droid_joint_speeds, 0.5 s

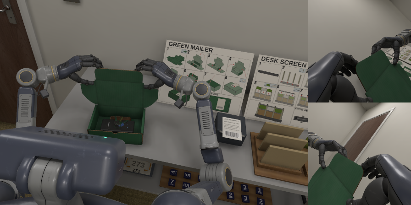R joints 34 68 -39 70 116 -60 -54, 619 -92 988, 35 75 -56, 21 52 83, 61, tips 17 9 125, 21 85 125, 4 85 125, -13 86 121, -27 88 109. L joints 18 62 -10 69 92 -75 -51, 620 90 986, 34 -76 -56, -20 52 -83, 63, tips 16 -8 124, 20 -85 125, 4 -85 125, -12 -87 122, -28 -88 109. Torso joints 341. Base. Camera -142 -133 1568, 73 -1 -68, 4 -100 6

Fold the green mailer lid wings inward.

[-0.08, -0.13, 0.18, -0.04, 0.12, -0.27, -0.82, 0.33, -0.004, -0.003, -0.001, 0.000, 0.000, 0.000, 0.000, 0.000, 0.000, 0.000, 0.000, 0.000, 0.000, 0.000, 0.000, -0.04, -0.08, 0.10, -0.03, 0.20, -0.18, -0.78, 0.36, -0.002, -0.001, 0.000, 0.000, 0.000, 0.000, 0.000, 0.000, 0.000, 0.000, 0.000, 0.000, 0.000, 0.000, 0.000, 0.001, 0.000, 0.000, 0.000]
